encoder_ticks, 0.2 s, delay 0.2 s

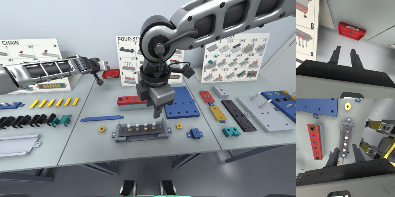R joints 122 17 -108 117 -66 70 -25, 314 -15 1042, 1 0 -100, -90 -44 -1, 42. L joints 84 47 -100 82 35 -35 -105, 679 274 978, 84 -3 -55, -3 99 -11, 32. Torso joints 439. Base. Head 0 48. Camera 118 1 1311, 67 0 -74, 0 -100 0
3437,2239,815,3383,1301,2844,1763,42,3006,2578,906,2975,2446,1646,848,32,439,0,0,2048,2048,2594

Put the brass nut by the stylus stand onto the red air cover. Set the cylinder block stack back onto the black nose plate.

3409,2463,802,3466,1242,2917,1246,42,3064,2534,973,3124,2590,1268,1069,32,439,0,0,2048,2050,2593
